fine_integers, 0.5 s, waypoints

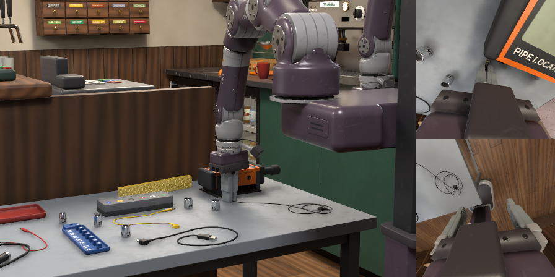R 321 -138 178, 0 0 -100, 0 -100 0, 94. L 505 166 12, 0 0 -100, 34 -94 0, 5. Base. Camera -1064 791 455, 93 -34 -17, -34 -94 -1
32138,-13785,17815,-31415,1,21,9400,50460,16630,1204,-30930,-5456,-43,547,0,0,0

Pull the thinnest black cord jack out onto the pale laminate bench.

32179,-13759,17793,-31416,1,14,9400,50447,16597,1399,-30931,-5445,-8,1746,10,2,-6
